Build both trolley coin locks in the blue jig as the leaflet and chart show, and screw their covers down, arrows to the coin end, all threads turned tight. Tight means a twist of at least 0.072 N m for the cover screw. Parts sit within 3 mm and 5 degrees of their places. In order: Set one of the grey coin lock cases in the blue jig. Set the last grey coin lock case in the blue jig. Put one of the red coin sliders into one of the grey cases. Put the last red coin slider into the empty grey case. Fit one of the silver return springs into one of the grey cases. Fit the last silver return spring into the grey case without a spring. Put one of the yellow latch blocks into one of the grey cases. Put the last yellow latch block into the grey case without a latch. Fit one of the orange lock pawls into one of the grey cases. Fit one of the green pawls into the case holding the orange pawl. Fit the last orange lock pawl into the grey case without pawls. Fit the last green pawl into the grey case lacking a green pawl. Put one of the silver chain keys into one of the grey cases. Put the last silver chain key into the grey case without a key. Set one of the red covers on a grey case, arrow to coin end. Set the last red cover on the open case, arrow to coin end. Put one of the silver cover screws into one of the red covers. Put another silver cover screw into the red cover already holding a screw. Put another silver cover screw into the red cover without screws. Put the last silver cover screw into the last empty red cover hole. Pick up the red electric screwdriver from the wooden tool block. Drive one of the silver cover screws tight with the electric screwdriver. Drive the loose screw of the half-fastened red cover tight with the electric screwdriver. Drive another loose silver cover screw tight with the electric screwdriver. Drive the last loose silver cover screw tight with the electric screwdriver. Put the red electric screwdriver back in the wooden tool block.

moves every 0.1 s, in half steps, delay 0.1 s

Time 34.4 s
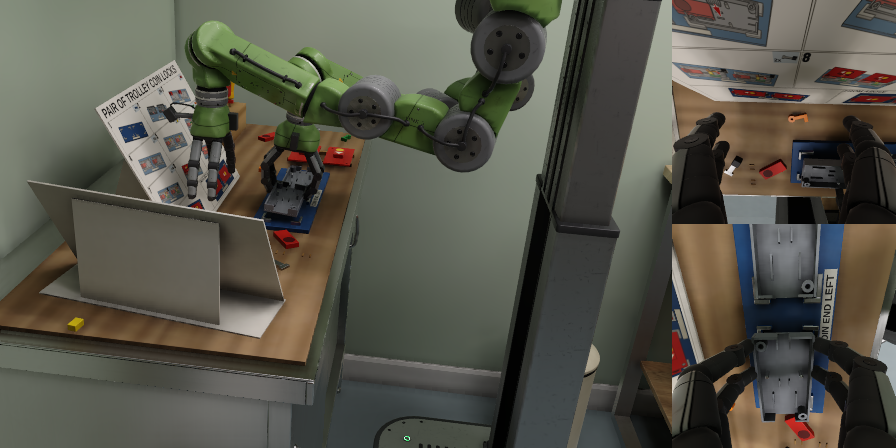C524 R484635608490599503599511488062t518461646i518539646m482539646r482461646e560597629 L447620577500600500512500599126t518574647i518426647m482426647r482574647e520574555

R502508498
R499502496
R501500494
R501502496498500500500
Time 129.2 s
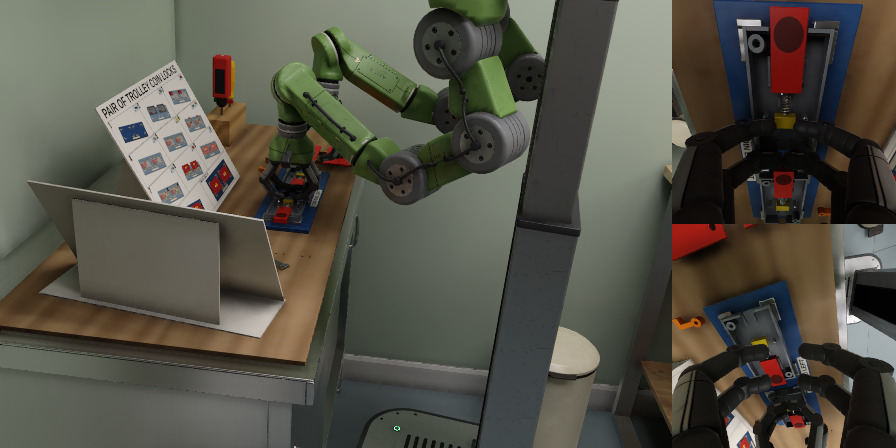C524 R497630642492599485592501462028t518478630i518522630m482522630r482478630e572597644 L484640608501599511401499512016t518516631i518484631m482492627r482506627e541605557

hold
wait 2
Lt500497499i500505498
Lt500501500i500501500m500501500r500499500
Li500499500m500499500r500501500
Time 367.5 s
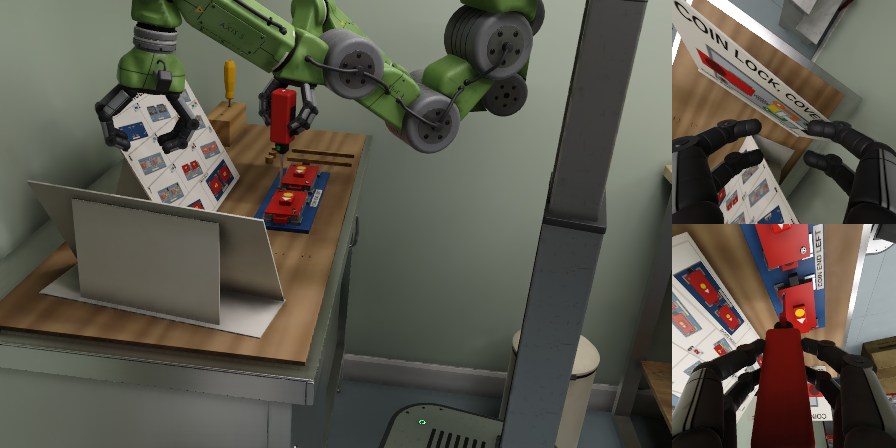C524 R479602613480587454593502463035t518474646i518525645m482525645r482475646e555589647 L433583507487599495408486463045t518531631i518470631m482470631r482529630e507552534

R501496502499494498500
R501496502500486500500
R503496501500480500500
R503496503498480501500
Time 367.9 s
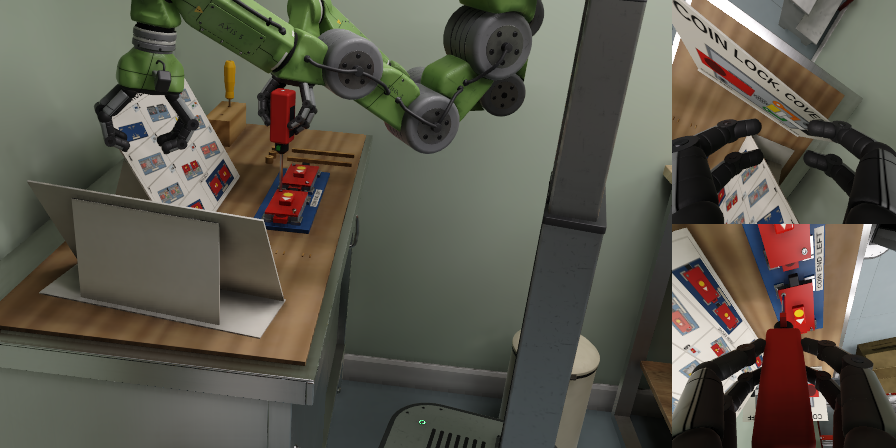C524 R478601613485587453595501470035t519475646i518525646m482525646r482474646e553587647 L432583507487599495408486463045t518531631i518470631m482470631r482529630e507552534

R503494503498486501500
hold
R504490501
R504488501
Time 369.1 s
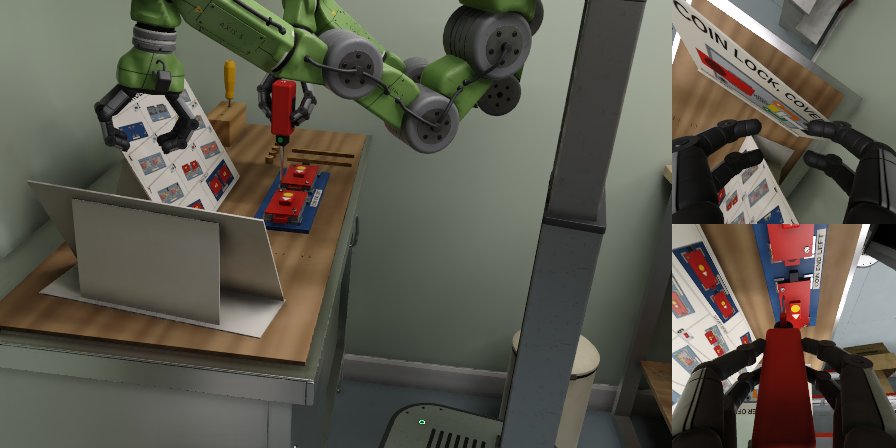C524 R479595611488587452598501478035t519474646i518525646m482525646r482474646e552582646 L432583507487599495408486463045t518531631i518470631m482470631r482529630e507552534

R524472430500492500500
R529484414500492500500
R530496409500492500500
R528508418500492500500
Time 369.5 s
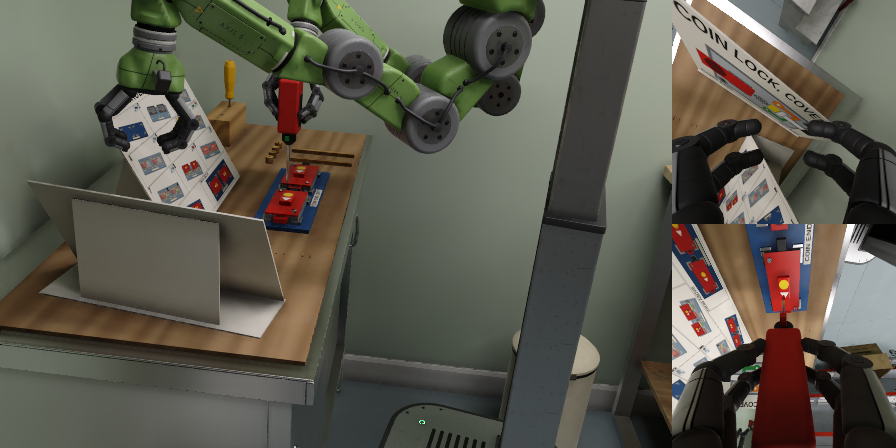C524 R484592595491587452599501484035t519474646i518525646m482525646r482474646e552581639 L432583507487599495408486463045t518531631i518470631m482470631r482529630e507552534

R524520436498494501500
R517526462498496501500
R509526484
R506514498
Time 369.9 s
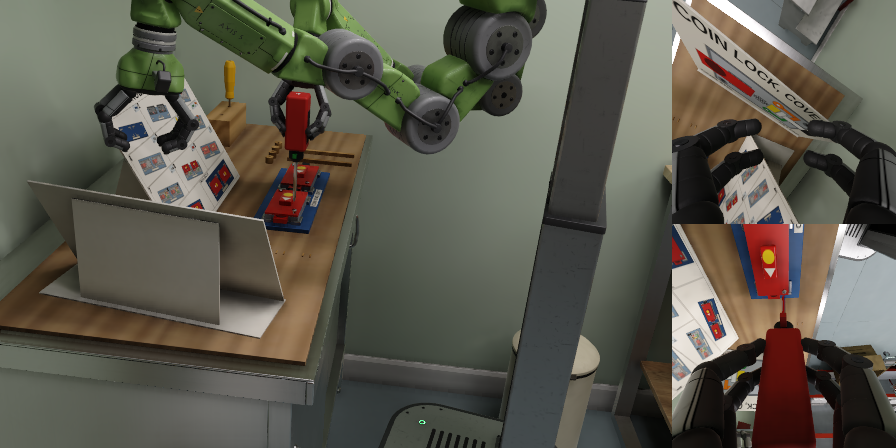C524 R487596585493587451599501487035t519475646i518525646m482525646r482474646e553585636 L432583507487599495408486463045t518531631i518470631m482470631r482529630e507552534

hold
hold
hold
R503504501
R501508502
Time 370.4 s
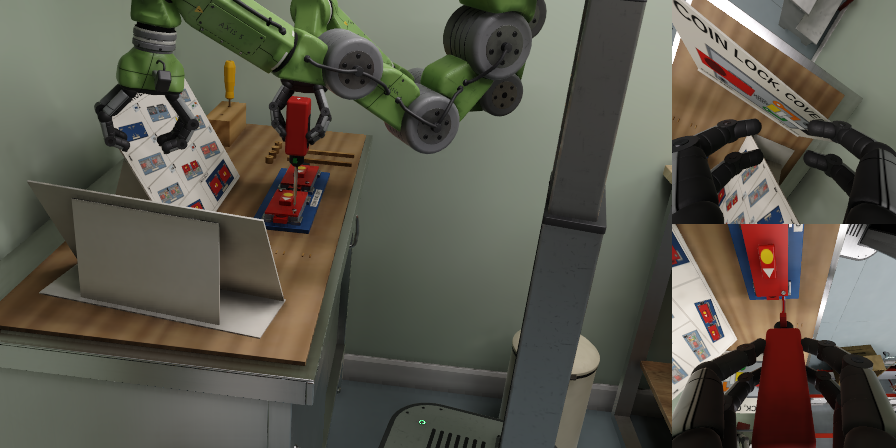C524 R487598585493587451599501487035t519475646i518525646m482525646r482474646e553587636 L432583507487599495408486463045t518531631i518470631m482470631r482529630e507552534

R501510504
R503506503500500500500
R505504502
R503502501
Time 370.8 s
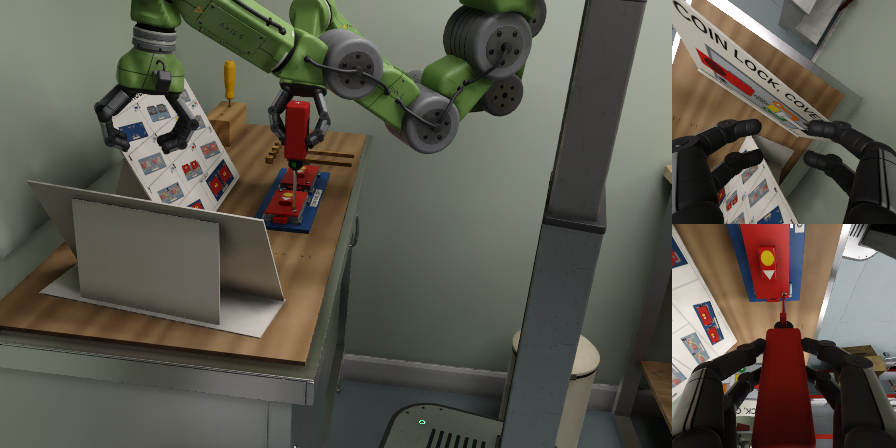C524 R487600585493587451599501487035t519475646i518525646m482525646r482474646e553588636 L432583507487599495408486463045t518531631i518470631m482470631r482529630e507552534

hold
hold
hold
R503502503
R503506503
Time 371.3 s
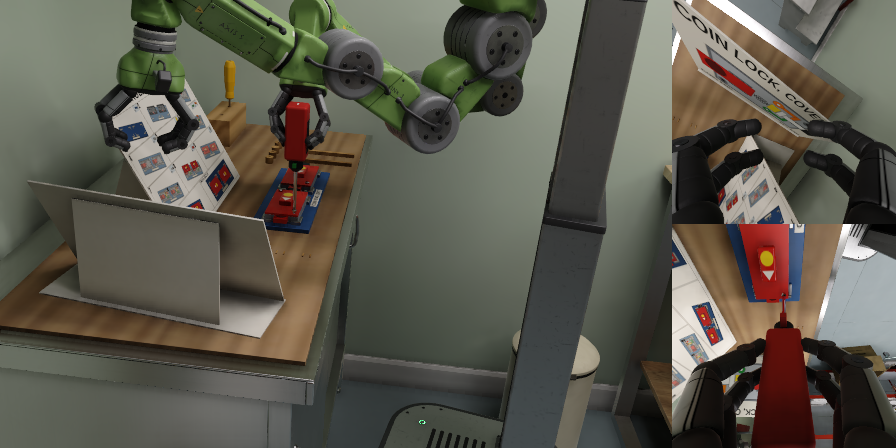C524 R487600585493587451599501487035t519475646i518525646m482525646r482474646e553588636 L432583507487599495408486463045t518531631i518470631m482470631r482529630e507552534

hold
R503508501t499535484i501454474m501454473r501548470
hold
R503508501
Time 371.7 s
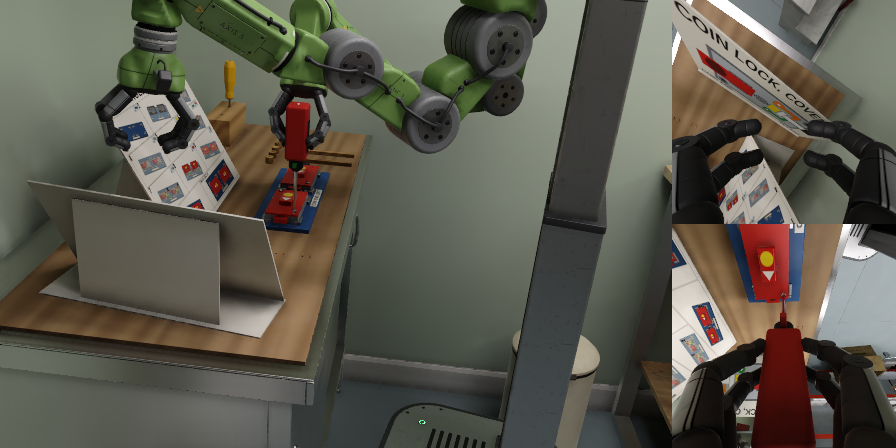C524 R487601585493587451599501487035t518475646i518525646m482525645r482474646e553588636 L433583507487599495408486463045t518531631i518470631m482470631r482529630e507552534

hold
R503508501
hold
hold
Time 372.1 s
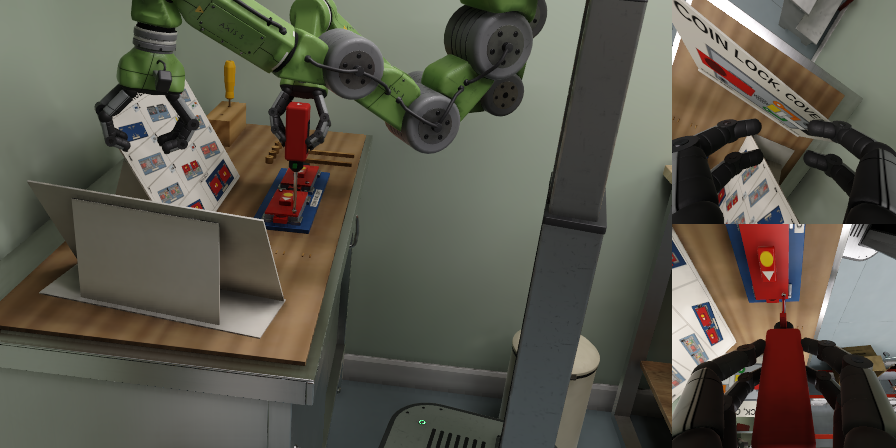C524 R487601585493587451599501487035t518474646i518525646m482525645r482475646e553588636 L432583507487599495408486463045t518531631i518470631m482470631r482529630e507552534

R503508501
hold
hold
hold
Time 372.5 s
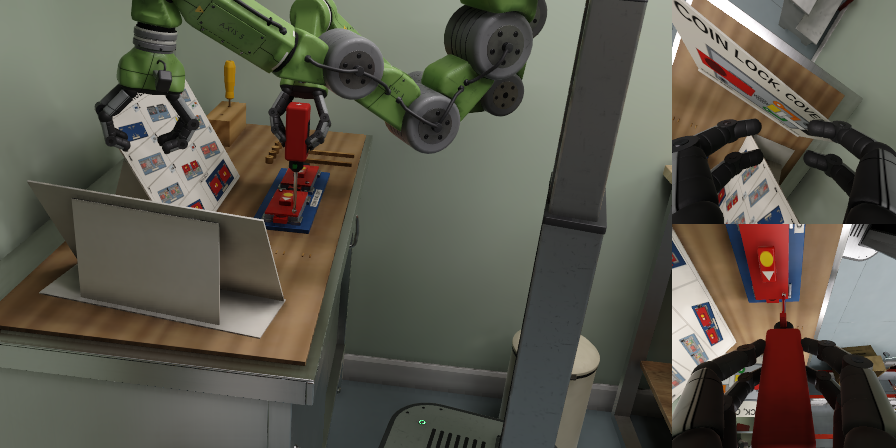C524 R487601585493587451599501487035t518474646i518525646m482525645r482475646e553588636 L433583507487599495408486463045t518531631i518470631m482470631r482529630e507552534

R503508501
hold
hold
hold
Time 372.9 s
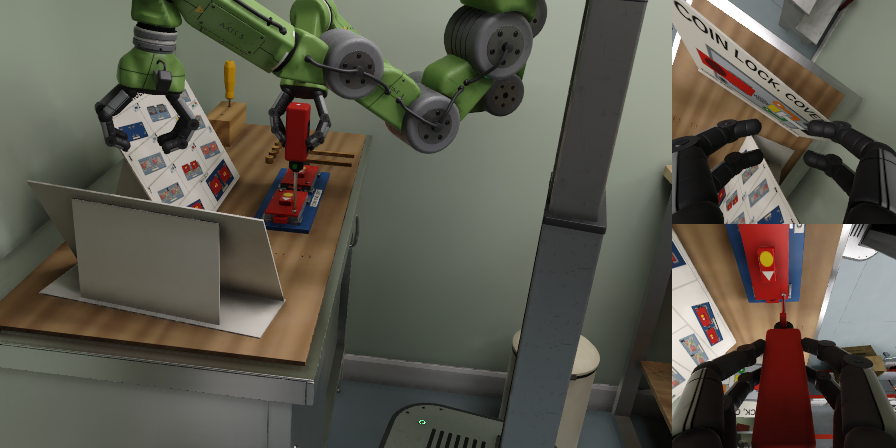C524 R487601585493587451599501487035t518474646i518525646m482525645r482475646e553588636 L433583507487599495408486463045t518531631i518470631m482470631r482529630e507552534

R503508501
hold
hold
R501510502
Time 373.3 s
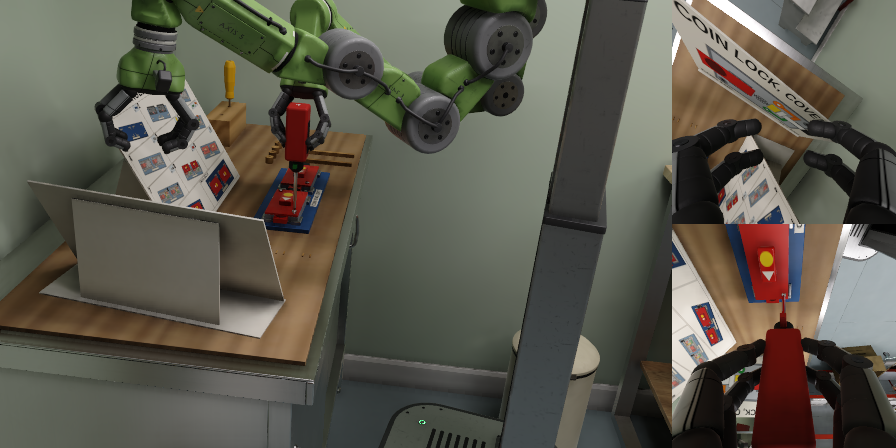C524 R487601585493587451599501487035t518474646i518525646m482525645r482475646e554588636 L432583507487599495408486463045t518531631i518470631m482470631r482529630e507552534

hold
hold
hold
hold
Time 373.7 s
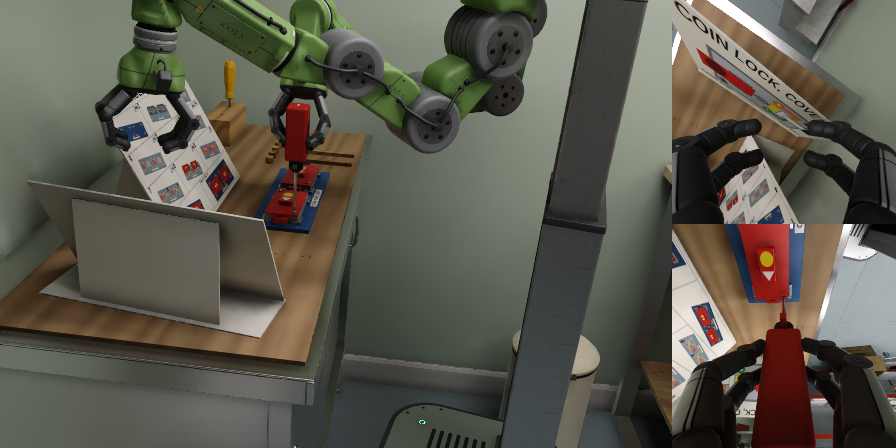C524 R487601585493587451599501487035t518474646i518525646m482525645r482475646e553588636 L433583507487599495408486463045t518531631i518470631m482470631r482529630e507552534

hold
hold
hold
hold
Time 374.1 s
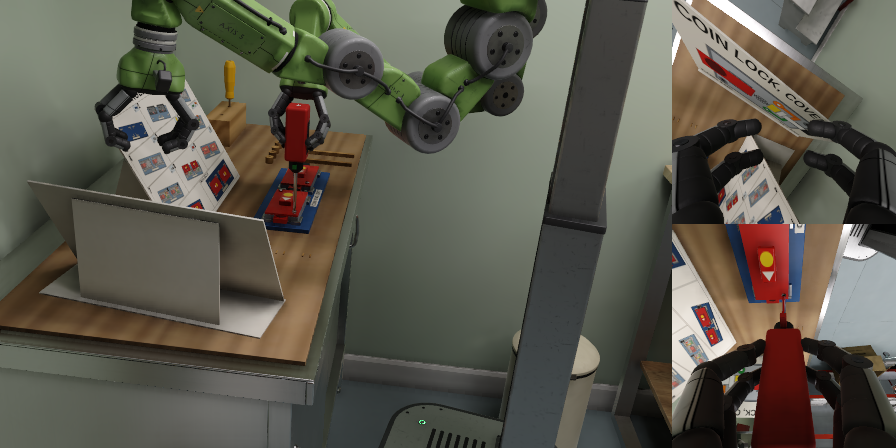C524 R487601585493587451599501487035t518474646i518525646m482525645r482475646e553588636 L433583507487599495408486463045t518531631i518470631m482470631r482529630e507552534

hold
R503510501
hold
hold
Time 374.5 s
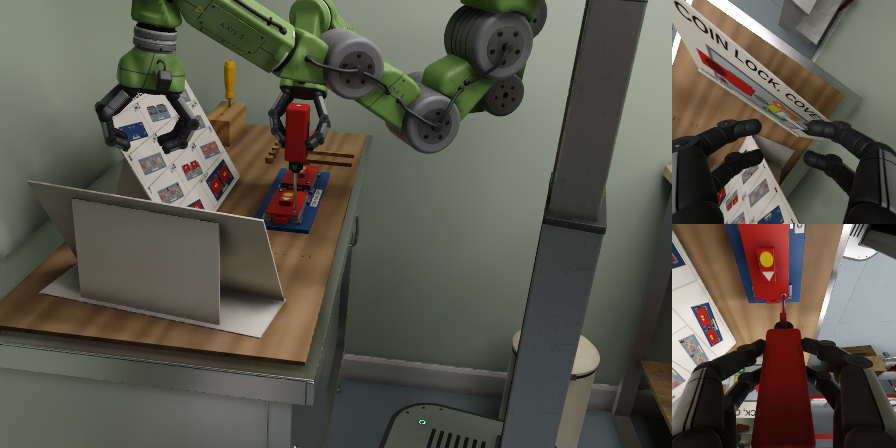C524 R487601585493587451599501487035t518474646i518525646m482525645r482475646e553589636 L433583507487599495408486463045t518531631i518470631m482470631r482529630e507552534

hold
hold
hold
hold
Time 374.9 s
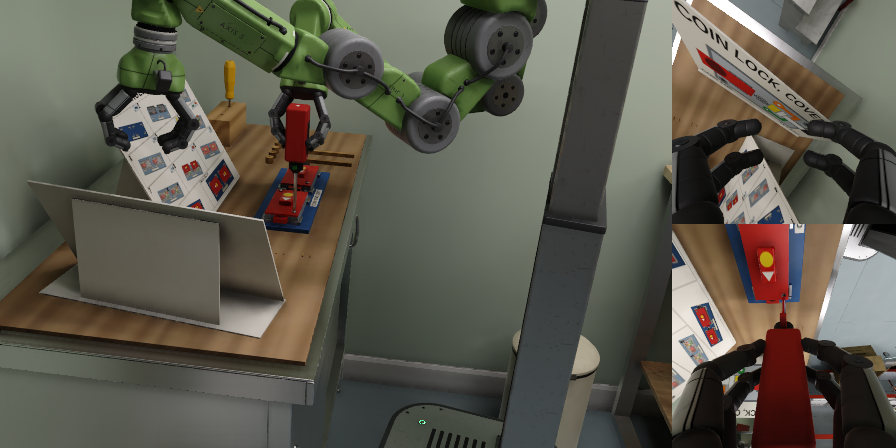C524 R487601585493587451599501487035t518474646i518525646m482525645r482475646e553589636 L433583507487599495408486463045t518531631i518470631m482470631r482529630e507552534

hold
hold
hold
hold
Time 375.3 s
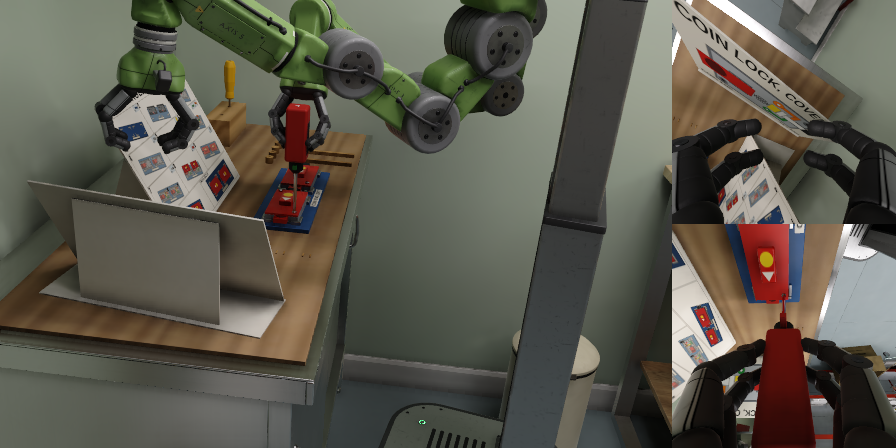C524 R487602585493587451599501487035t518474646i518525646m482525645r482475646e554589636 L433583507487599495408486463045t518531631i518470631m482470631r482529630e507552534

hold
R503508501
hold
hold
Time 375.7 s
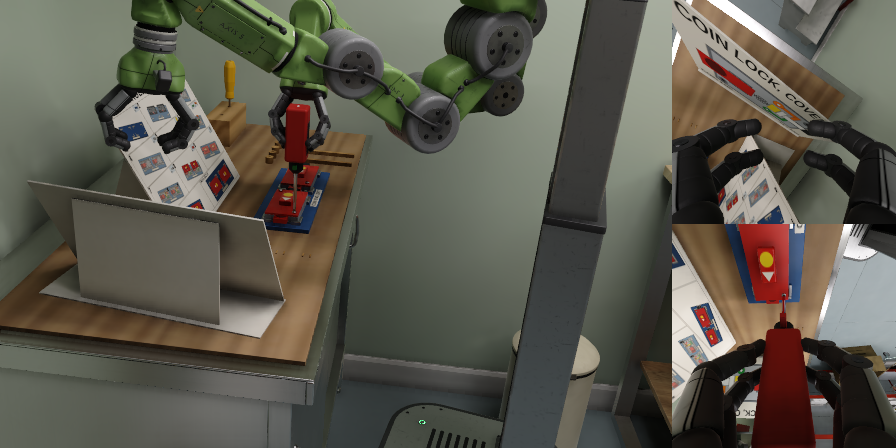C524 R487602585493587451599501487035t518474646i518525646m482525645r482475646e554589636 L433583507487599495408486463045t518531631i518470631m482470631r482529630e507552534

hold
hold
hold
hold
